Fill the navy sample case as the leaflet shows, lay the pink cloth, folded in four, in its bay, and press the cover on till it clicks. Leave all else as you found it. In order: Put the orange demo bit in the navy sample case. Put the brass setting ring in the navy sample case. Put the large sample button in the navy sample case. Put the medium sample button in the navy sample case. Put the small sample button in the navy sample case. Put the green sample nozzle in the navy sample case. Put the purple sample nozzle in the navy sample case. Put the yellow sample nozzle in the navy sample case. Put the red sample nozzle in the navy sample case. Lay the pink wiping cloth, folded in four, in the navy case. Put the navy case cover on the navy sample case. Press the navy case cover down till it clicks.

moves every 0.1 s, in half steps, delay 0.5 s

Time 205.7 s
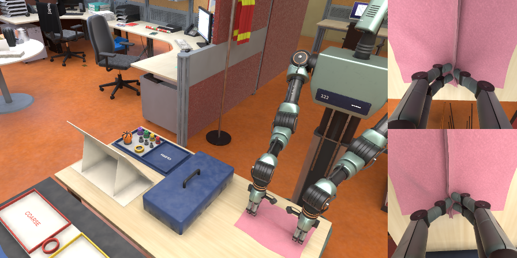C533 R578737451500600500437500422000t500491646i512505647m488507647e617662519 L619737419500600500563500578000t500510646i512492647m488495647e680661467

hold
R501502504 L504502501
R501492504e497486501 L504492501e501484498
R501474503e498468499 L504474501e501468498
R501454503e498458499 L504454501e501458498
R502446505e500458500 L505448504e500458500
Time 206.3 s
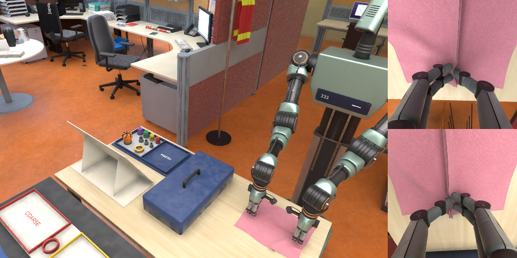C533 R578737451500600500437500422000t500491645i512505647m488507647e617662519 L619737419500600500563500578000t500510646i512493647m488495647e680661467

R502452505e498456499 L505452504e499456497
R501456503e495454496 L506456502e498454495
R501460503e495454496 L504460501e498454493
R501460503e494454498 L503460499e498454493
R501460503e494456498 L502460501e498454493
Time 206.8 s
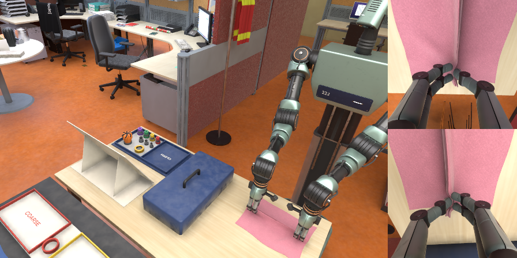C533 R578729451500600500437500422000t500491646i512505647m488507647e618656520 L619729419500600500563500578000t500510646i512493647m488495647e680655468

R501460503e494456498 L504460501e498456495
R501466504e493454495 L503466503e498454493
R501482504e491462495 L503482503e497462490
Re493480495 Le497480490
hold
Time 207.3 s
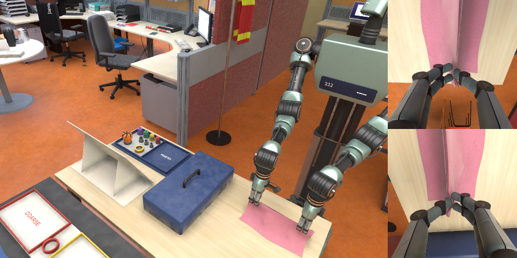C533 R578719451500600500437500422000t500491646i512505647m488507647e618645519 L619719418500600500563500578000t500510646i512493647m488495647e680644468

hold
hold
R503496503
R503494503 L504494501
R498480495497498501500 L497480497501500504500
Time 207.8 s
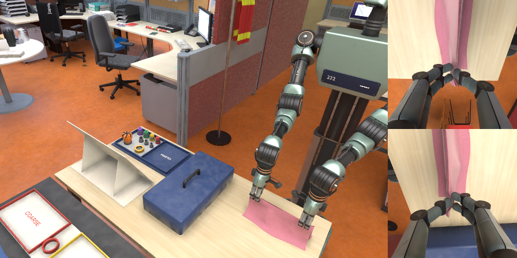C533 R578715451500600500437500422000t500491646i512505647m488507647e617639519 L619715419500600500563500578000t500510646i512493647m488495647e680638467

R493464485495498502500 L489462490501500509500
R487454476492500505500 L483454481498500512500
R484456473488500509500 L479456475495498515500
R482466472485500512500 L478466473498498518500
R482476474485500512500 L480476474505500517500
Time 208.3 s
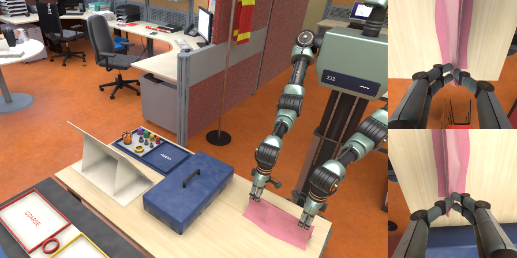C533 R578713451500600500437499422000t500491646i512505647m488507647e617639519 L618713418499600500563501578000t500510646i512493647m488495647e680638467

R488488485491500507500 L489486483507500511500
L498494495
R508514513496500499500 L510514512
R520532528495500496500 L522532527
R527542542491500488500 L531542539505500504500
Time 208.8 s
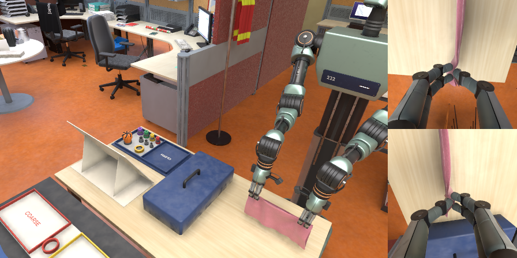C533 R573704443492599489438486423000t500492645i512505647m488506647e618638519 L612704412486599500562509578000t500509646i512494646m488495647e681636464

R531538545485500482500 L534540542509500512500
R532538546483500481500 L538536541510500514500
R534536546486500485500 L539536544512500515500
R535536544488500485500 L536536543512500515500
R531538543488500485500 L536538541512500515500
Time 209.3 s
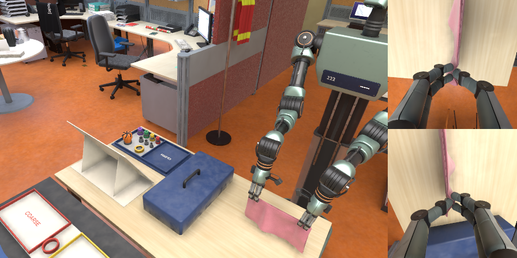C533 R576710446495599484438484423000t500492645i512505647m488506647e621644524 L615710415482598503561508579000t500509646i512495646m488495647e684641466

R529542542490500486500 L536542541508498518500
R528542540493500491500 L533542537501496522500
R532542541489502496500 L533544539496494522500
R534542542485504501500 L534542540494492521500
R529534538483506507500 L531532537489492517500
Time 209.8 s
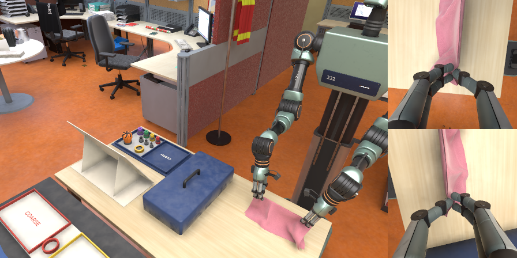C533 R585720458510595472435484426000t500492645i512505647m488506647e626655539 L624720426469594513560508580000t500509646i512495646m488495647e697653475

R526526535484506509500 L528528534489492513500
R516514521489504507500 L515514522491494507500
R507506509
hold
hold
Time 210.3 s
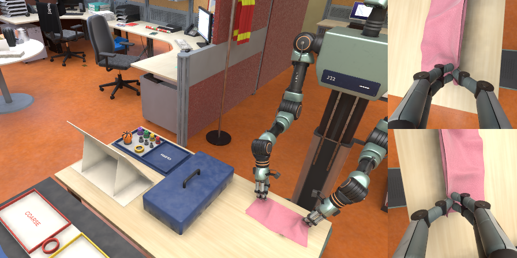C533 R593731468511591461433477429000t500492645i512505647m488506647e634661553 L632731436452587508553522582000t500508646i512495646m488495647e713662489

hold
hold
hold
R503496503 L503498503
R501496503 L503498503
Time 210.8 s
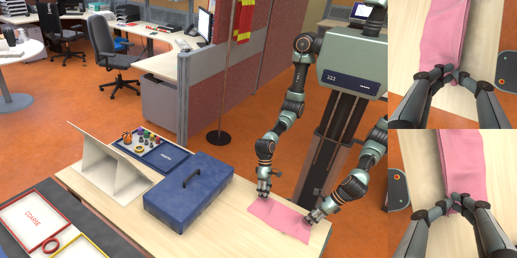C533 R595733470507590456432472432000t500492645i512505647m488506647e638663557 L634733438449586503550526583000t500508646i512495646m488495647e715663494

hold
hold
Lm500518490
Rt500517490i500487492m500487493 Lt500482490i500512494m500512493
Rt500501497i500502497m500501498 Lt500498496i500498498m500498498
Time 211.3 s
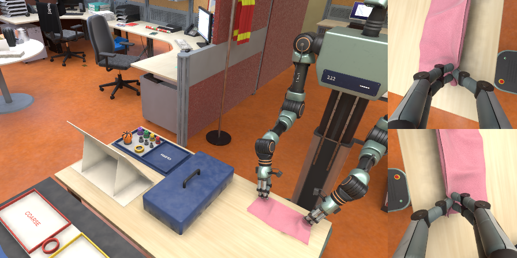C533 R595733470507590456432472432000t500492645i512505647m488506647e638663557 L634733439449586503550527583000t500508646i512495646m488495647e716663494

Rt500487500i500514499m500513500 Lt500512499i500486500m500486500
Rt500484501i500517500m500516500 Lt500515500i500483500m500483500
Rt500484502i500516501m500516501 Lt500516501i500484501m500483501
Rt500493501i500508501m500508501 Lt500507501i500492501m500492501
hold
L502496501
R500482513i500499500 L515482501i500501500m500501500
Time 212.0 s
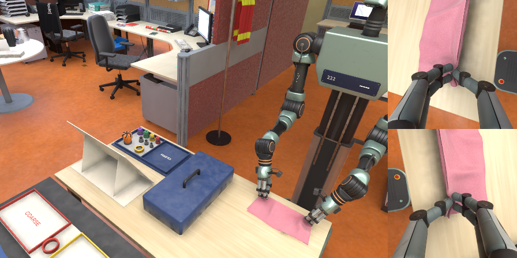C533 R595733470507590456432472432007t500487644i512511645m488511646e638663557 L634733439449586503550526583007t500513644i512489645m488489646e716663494

R497460526 L530464500
R498440529 L532444501
R499428521 L523430502
R500434511 L513434500
R501444504 L506444500
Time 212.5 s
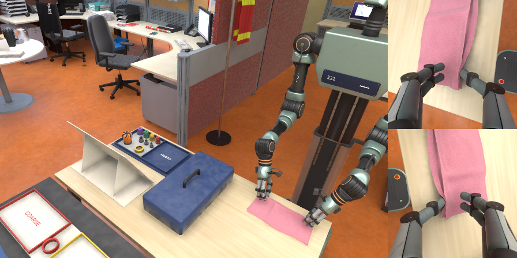C533 R595733471507590456432472432029t500477646i512523647m488523647e639663558 L634733439449586503550526583029t500523645i512477647m488477647e717663495

R501464503 L503464499
R501486503 L500486500
hold
R502498501
hold
